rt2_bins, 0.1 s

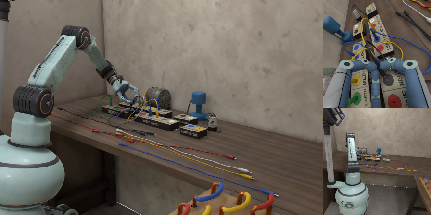R 529 23 79, 7 -80 -60, -57 46 -68, 6, tips 0 -9 130, 12 8 132, -9 1 130. Base. Camera -760 -1315 560, 72 64 -26, 66 -75 -1

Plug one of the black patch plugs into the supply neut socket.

0 126 128 125 128 126 126 255 128 128 128 128 128 128 128 128 128 128 128 128
